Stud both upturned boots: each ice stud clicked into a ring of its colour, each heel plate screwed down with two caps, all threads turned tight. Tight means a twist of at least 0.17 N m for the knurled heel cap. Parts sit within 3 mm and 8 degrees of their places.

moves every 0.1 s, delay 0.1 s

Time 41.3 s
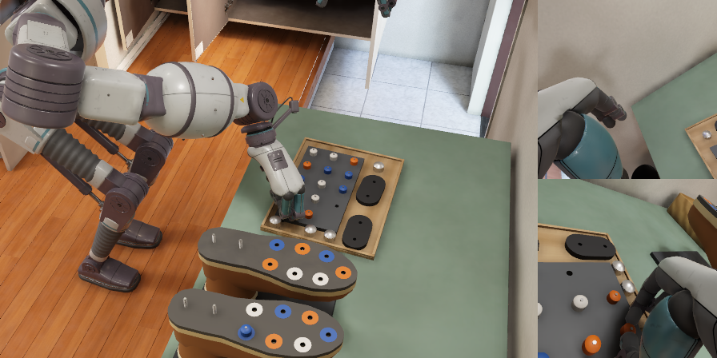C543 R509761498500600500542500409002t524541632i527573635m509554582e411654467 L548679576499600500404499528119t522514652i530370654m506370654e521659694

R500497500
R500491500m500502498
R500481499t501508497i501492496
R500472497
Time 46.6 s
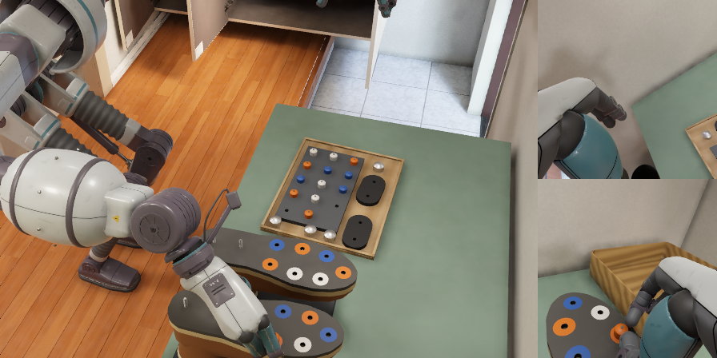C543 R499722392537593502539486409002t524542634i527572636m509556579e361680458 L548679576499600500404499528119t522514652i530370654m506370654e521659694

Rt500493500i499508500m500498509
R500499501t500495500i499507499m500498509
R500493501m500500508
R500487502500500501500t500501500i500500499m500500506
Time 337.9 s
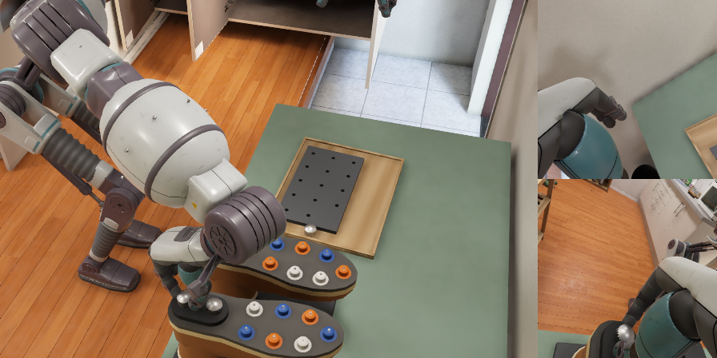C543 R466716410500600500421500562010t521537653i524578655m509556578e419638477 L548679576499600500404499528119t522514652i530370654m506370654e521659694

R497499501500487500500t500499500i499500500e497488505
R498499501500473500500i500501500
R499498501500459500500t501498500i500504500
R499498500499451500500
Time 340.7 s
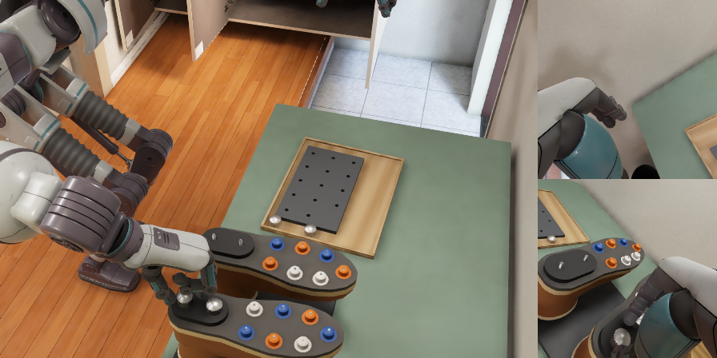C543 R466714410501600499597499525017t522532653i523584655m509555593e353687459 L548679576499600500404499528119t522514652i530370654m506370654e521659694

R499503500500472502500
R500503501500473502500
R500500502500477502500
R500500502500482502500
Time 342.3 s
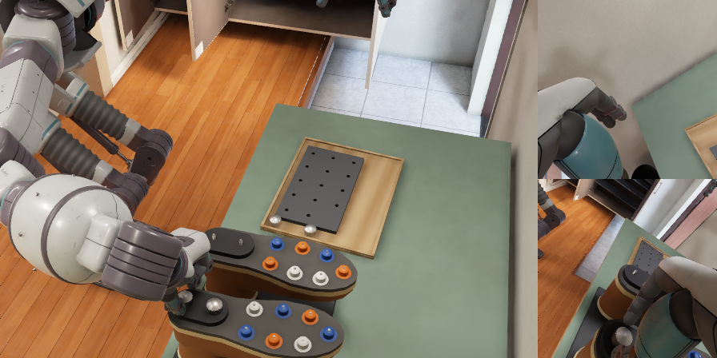C543 R466715410500600500533500594017t521532653i523584655m509555593e387686457 L548679576499600500404499528119t522514652i530370654m506370654e521659694

R500501501500490500500e505478502 Le500501499
R500501500500490500500e506477502 Le500502500
R500501500499490501500e508477503
R499501500499489501500t500504500i500497500e508477504
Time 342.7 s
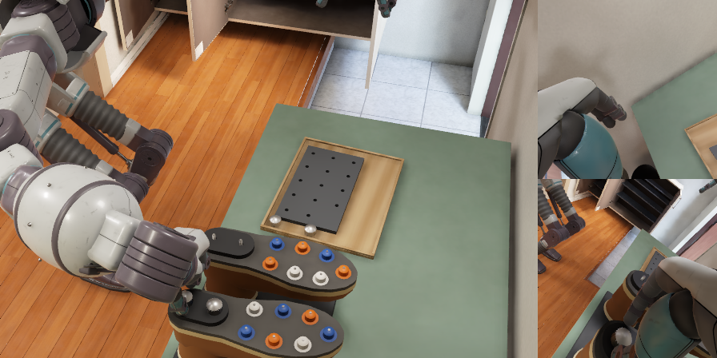C543 R466715410501600501519499598017t521532653i523584655m509555593e389677458 L548679576499600500404499528119t522514652i530370654m506370654e521659694

R500501501500488500500t500505500i500495500e511473505
R499501500500488500500t500502500e512472506
R499500500499488501500t500499500i501495500e515473506
R499501500499487501500i501495500e516474508
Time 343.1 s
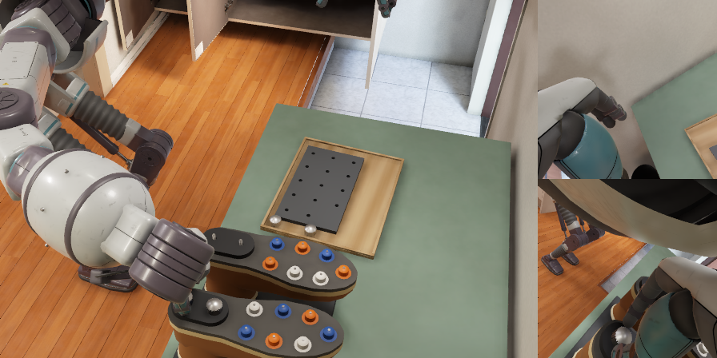C543 R466715410501600500501500600013t522534654i523579655m509555593e394666460 L548679576499600500404499528119t522514652i530370654m506370654e521659694

R499501500500488501500i501495500e517478508
Ri500495500
Rt500506499i500496499
R499502499t500513497i501491497m500500496
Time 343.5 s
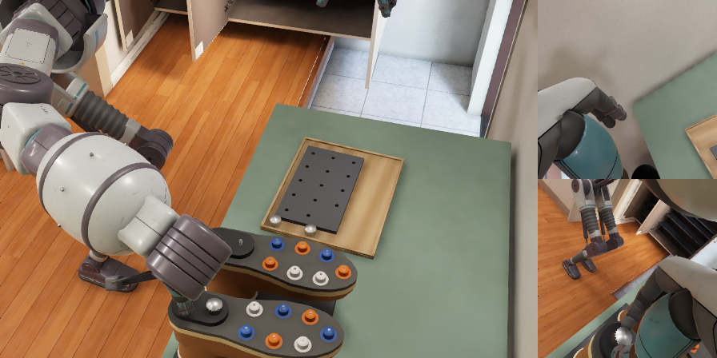C543 R466715411500600500488500599012t522532654i524575655m509555593e398660462 L548679576499600500404499528119t522514652i530370654m506370654e521659694

Rt501518495i502485494
R500501500m500499496
Rt503516496i503484495m500500496
R500500500500504500500t502516496m500500496
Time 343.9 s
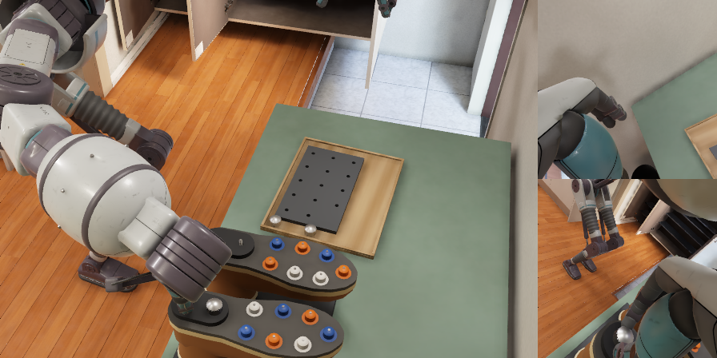C543 R466716410500600500488500599008t521536653i524575654m509554589e398660462 L548679576499600500404499528119t522514652i530370654m506370654e521659694

R500500500500517500500m500500496e482511494
R500501500500531500500m500500496e465522489
R500501499500542499500e449532487
R500501499500549499500t504516496m500500496e440539488
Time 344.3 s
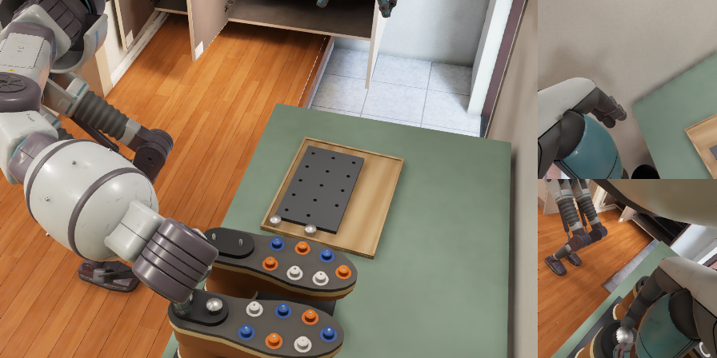C543 R466716411499600500519501598008t520536653i525574655m509554584e386668459 L548679576499600500404499528119t522514652i530370654m506370654e521659694

R500500498501552498500e435542493
R500500498501553498500m500501497e436542497
R499500499501552498500
R499500498500550498500
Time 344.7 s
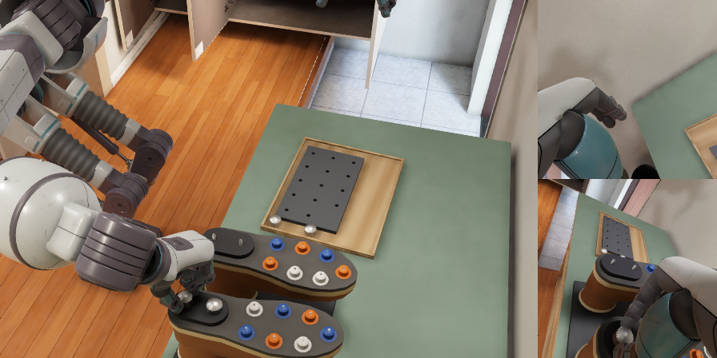C543 R467716410498600500581501559009t520536653i525574655m509555580e361684458 L548679576499600500404499528119t522514652i530370654m506370654e521660694

R499499499500548498500
R498499499500546498500e460516508 Le499500500
R498500499500544498500
R498500500499543499500
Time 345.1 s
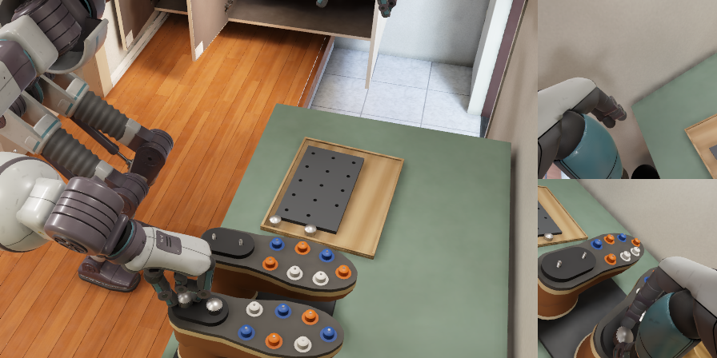C543 R466716409499600501600501494009t521536653i525575655m509556579e345691461 L548678576499600500404499528119t522514652i530370654m506370654e521659694

R499500500499544499500
R499499500499544499500
R499499500500544500500
R499500500500545500500
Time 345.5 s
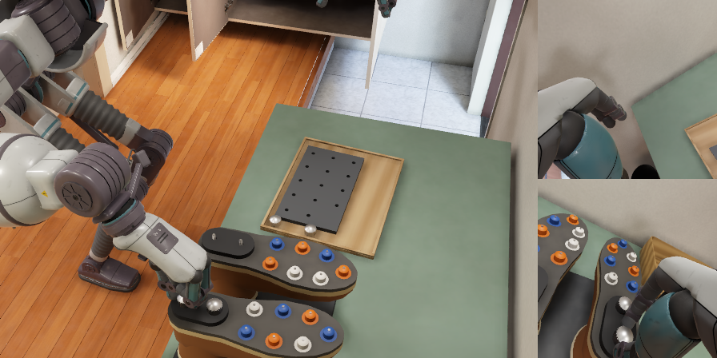C543 R466716409500600501577500436008t521536653i525575655m509556579e342692462 L548679576499600500404499528119t522514652i530370654m506370654e521659694

R499500501499547500500
R499500501499549501500
R500500501500552501500
R500500501500554501500
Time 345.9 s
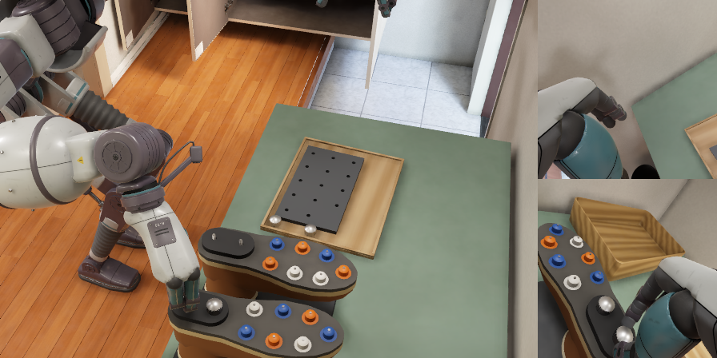C543 R465716409501600501519501402009t521536653i525575655m509556579e352688459 L548679576499600500404499528119t522514652i530370654m506370654e521659694

R500500501500553502500t504516496m500500499
R500500501500550502500e550484495 Le499500500
R501500502500534502500e536481499
R501499501500518502500e519480500 Le499499501
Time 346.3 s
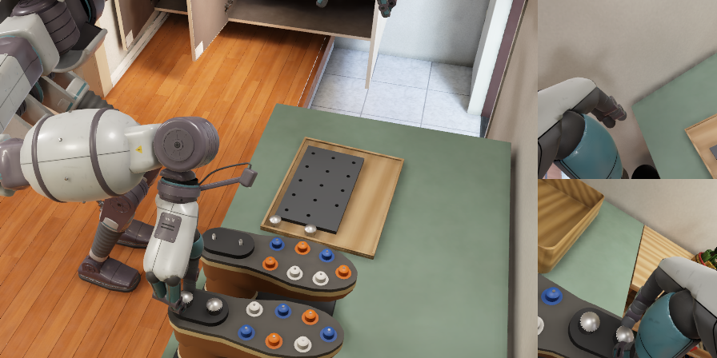C543 R465716410502600500448501414009t521536653i525575655m509556579e369682457 L548679576499600500404499528119t522514652i530370654m506370654e521659694

R501500501500509502500e510481502
R500499500500507501500e507482502
R500499500500507501500
R501499500500508501500e506486502
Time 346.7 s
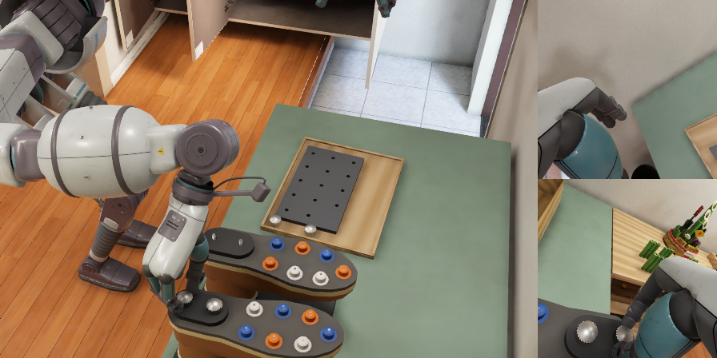C543 R465716410501600500437500422009t522536653i525575655m509556578e372675458 L548679576499600500404499528119t522514652i530370654m506370654e521660694

R500500500500508501500e507485502
R500499500500506500500
R501500499500504500500
R501500499500503500500e504493501
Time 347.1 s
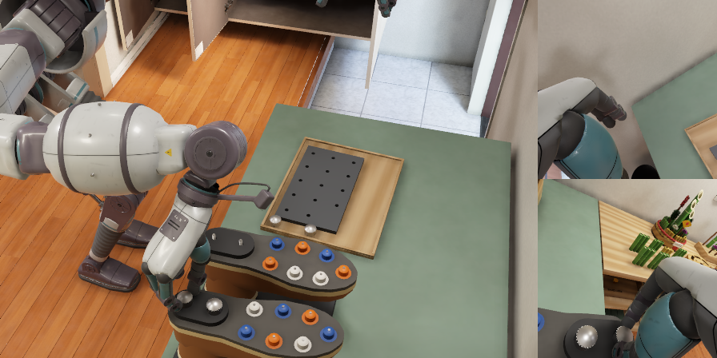C543 R465716410500600500430500429009t522536653i525575655m509556578e374671458 L548679576499600500404499528119t522514652i530370654m506370654e521659694

R501500499500502500500e502494501
hold
hold
Rt503510498i501490497
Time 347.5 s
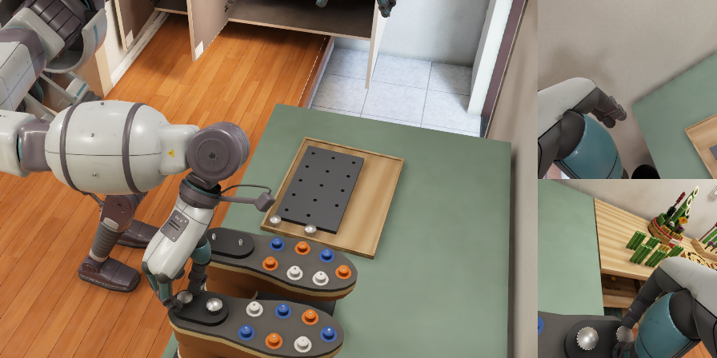C543 R465716410500600500428500431009t521536653i524575655m509556578e375670458 L548679576499600500404499528119t522514652i530370654m506370654e521659694

R501499499t501502499i500498499
Rt500499500i500501500
R501499499500498500500
R500499499500486500500e488514498
R500499500500472500500t501499500i500501500e474527497
R499500499500460500500t501497500i500503500e465536497
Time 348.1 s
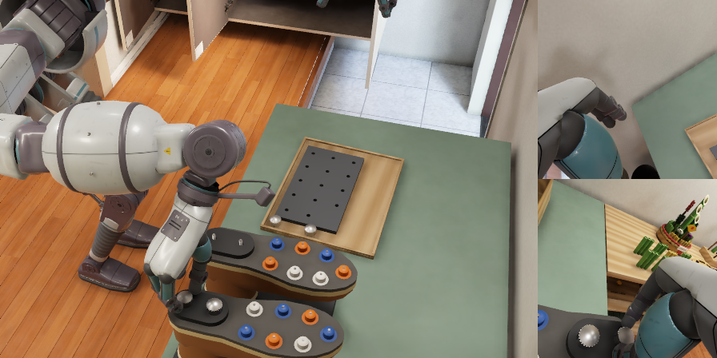C543 R466716409500600500443500418012t521534653i524577655m509556578e370675458 L548679576499600500404499528119t522514652i530370654m506370654e521659694

R500498499500453500500t500494500i499507499m500499505
R499498499499449499500t500496500i499507499m500500507
R500498499499447499500t500499500i499504500m500500507
R500499499500447499500t500502500m499500508
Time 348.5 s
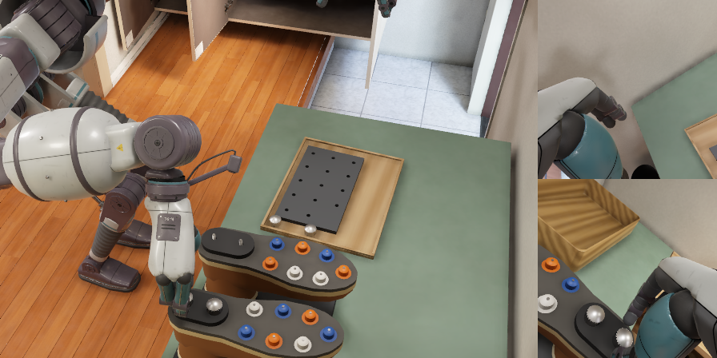C543 R465715409499600500512500401020t521530653i523585654m509555585e353688459 L548679576499600500404499528119t522514652i530370654m506370654e521659694

R501499499500448499500m499500507
R501499499500451498500t500502500m500500503
R501500500501454498500m500500503
R500500500501456499500e490498503 Le499500500
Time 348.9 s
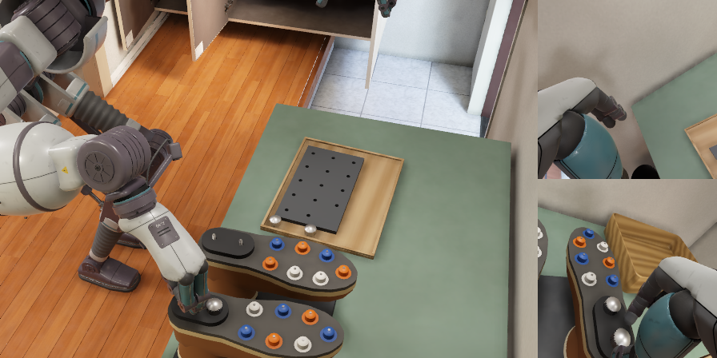C543 R466715409499600500574501433017t522532653i523584655m509555591e343694462 L548679576499600500404499528119t522514652i530370654m506370654e521659694

R501500500501457499500
R501501500501456499500m500500501
R502500500501456499500
R502500501501456499500
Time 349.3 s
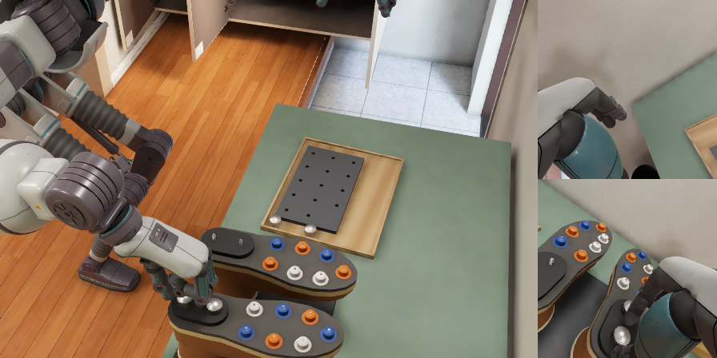C543 R466715409499600500599501489017t522532653i523584655m509554592e346691461 L548679576499600500404499528119t522514652i530370654m506370654e521659694

R502500501501455500500
R501501501501453500500
R502501502500451500500
R502502502500448501500
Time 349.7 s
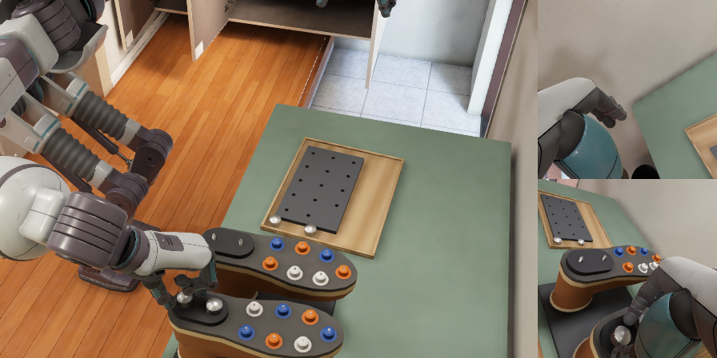C543 R466715409501600499584500554017t522532653i523584655m509554593e361685458 L548679576499600500404499528119t522514652i530370654m506370654e521659694

R502501502500447502500e566479498
R501502502500446502500
R501501502500451502500t500502500i500497500e560478506
R501501502501465502500t500505500i500494500e544475507
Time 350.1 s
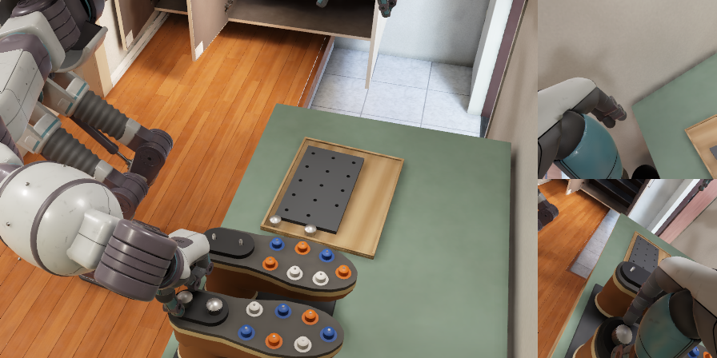C543 R466716410501600500525500597016t522533653i523584655m509554593e386677457 L548679576499600500404499528119t522514652i530370654m506370654e521659694

R501498501500479502500i500494500e527471507
R500498501499485501500t500504500i501494500e518470507
R499499501499486501500t500499500i501494500e518470508
R499499500500488501500i501494500e517475508
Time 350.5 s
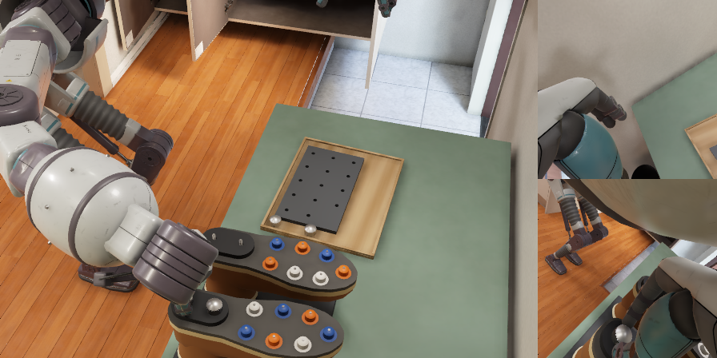C543 R466716410501600500498500600010t521535653i524578655m509554593e395665460 L548679576499600500404499528119t522514652i530370654m506370654e521659694

R500500500500493501500t500505499i500495499
Rt501512497i502489496m500500496
Rt501518495i502484493
R499501499i503484494
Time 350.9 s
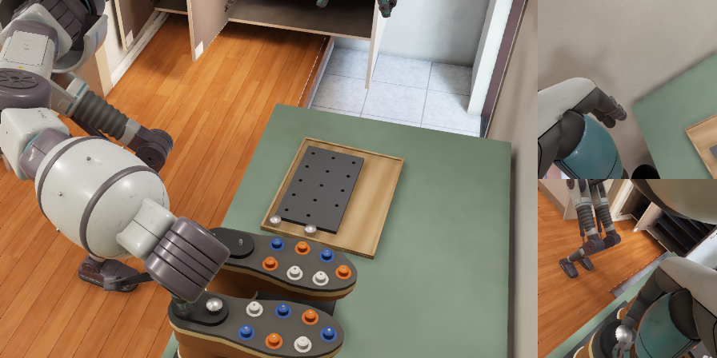C543 R466716410500600500492500600008t521537653i524576655m509555590e397662462 L548679576499600500404499528119t522514652i530370654m506370654e521659694

Rt502516496i503483495m500500496
Rm500500496
R499500500500504500500m500500496
R500500500500517500500m500500496e482512494
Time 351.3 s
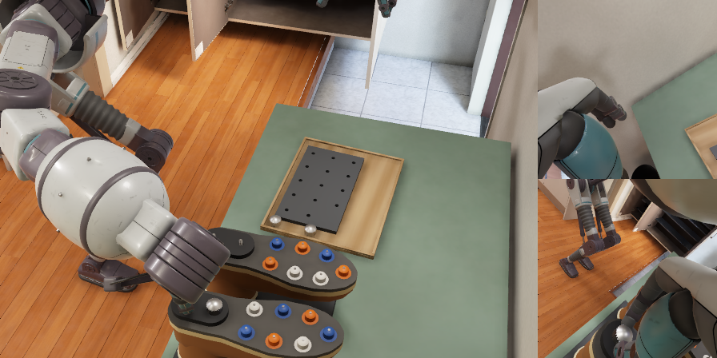C543 R466716410500600500494500600007t521537653i524576655m509555585e397662461 L548679576499600500404499528119t522514652i530370654m506370654e521659694

R500500499500530500500e466522491
R499501498500542500500m500500496e450532489
R500501498501550499500e438538491
R499501498501553498500t504517496i502485495m500501497e434541493
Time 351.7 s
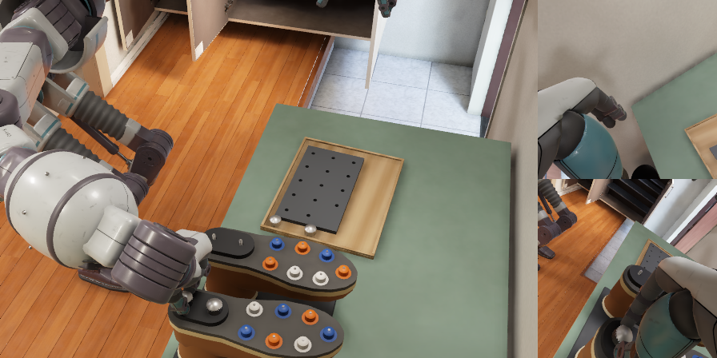C543 R467716410498600500547501588008t520537653i525575655m509555581e379674458 L548679576499600500404499528119t522514652i530370654m506370654e521659694

R499501498500553498500e435540498
R499500498500552498500
R499499498500551498500
R499499499500548498500e454520508
